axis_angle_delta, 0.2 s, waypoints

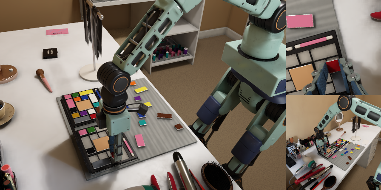R 630 84 57, -1 -1 -100, 0 100 -1, 26. Base. Camera 832 635 732, -37 -70 -61, -90 43 5

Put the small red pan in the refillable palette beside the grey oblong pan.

position: 0.2 0.0 -0.1; rotation: 0.40 -0.58 0.71 0.4; gripper: 2.4
base: -0.1 0.0 0.0
